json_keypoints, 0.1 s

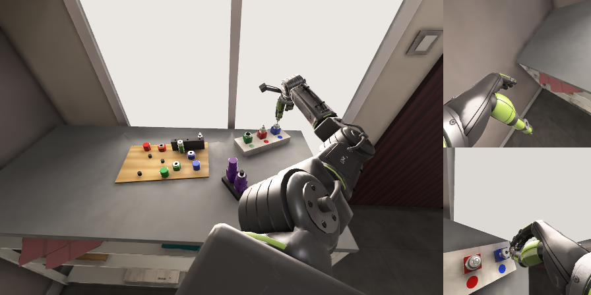R 157 -844 132, 0 -4 -100, 19 -98 4, 5, tips 15 35 124, 24 55 125, 6 54 125, -10 42 59, -21 41 53. L 580 111 232, 0 0 -100, -100 0 0, 96, tips 15 12 123, 21 -106 124, 4 -106 125, -13 -107 122, -28 -104 102. Base. Head -63 41. Camera 60 -78 575, 35 -67 -66, -89 -46 0
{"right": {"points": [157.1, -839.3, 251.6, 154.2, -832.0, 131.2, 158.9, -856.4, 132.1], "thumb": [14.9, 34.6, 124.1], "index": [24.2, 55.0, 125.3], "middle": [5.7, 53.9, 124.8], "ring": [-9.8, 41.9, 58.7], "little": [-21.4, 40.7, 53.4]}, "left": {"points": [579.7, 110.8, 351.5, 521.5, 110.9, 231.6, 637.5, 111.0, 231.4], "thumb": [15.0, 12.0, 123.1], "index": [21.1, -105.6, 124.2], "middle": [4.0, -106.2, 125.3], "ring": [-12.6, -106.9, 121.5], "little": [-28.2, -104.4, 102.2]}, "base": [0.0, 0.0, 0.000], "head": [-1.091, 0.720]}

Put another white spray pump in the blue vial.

{"right": {"points": [157.2, -839.6, 232.9, 154.8, -834.7, 112.6, 158.6, -854.3, 113.4], "thumb": [15.7, 40.6, 122.3], "index": [23.3, 51.4, 124.2], "middle": [6.4, 51.6, 124.5], "ring": [-10.0, 41.2, 59.3], "little": [-21.1, 40.7, 53.4]}, "left": {"points": [579.5, 110.7, 351.6, 521.4, 110.7, 231.7, 637.4, 110.8, 231.6]}, "head": [-1.090, 0.719]}
